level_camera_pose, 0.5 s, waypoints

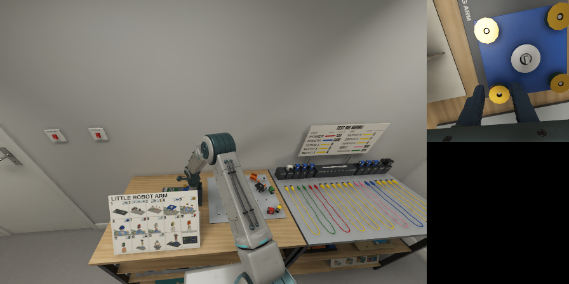R -112 788 543, 1 100 0, 6 0 100, 34. Base. Camera 858, 0 57 82, 100 0 0
R472697386501600500506500600034 B500500500

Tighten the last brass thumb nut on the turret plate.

R472697386501600499411501546034
